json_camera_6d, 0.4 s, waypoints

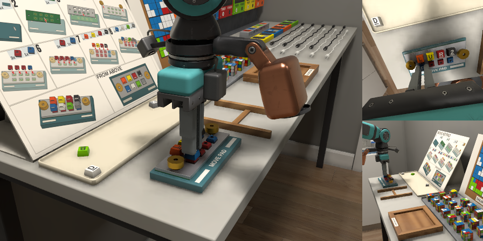R 16 33 529, 1 92 40, 46 -36 81, 9. Camera 293, -1 -92 -40
{"arm": {"position": [0.016, 0.033, 0.529], "rotation": [-0.886, -0.178, 0.428, 0.464, -0.358, 0.811], "gripper": 0.009}}

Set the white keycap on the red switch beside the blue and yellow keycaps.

{"arm": {"position": [0.007, 0.025, 0.524], "rotation": [-0.886, -0.169, 0.432, 0.464, -0.357, 0.811], "gripper": 0.009}}
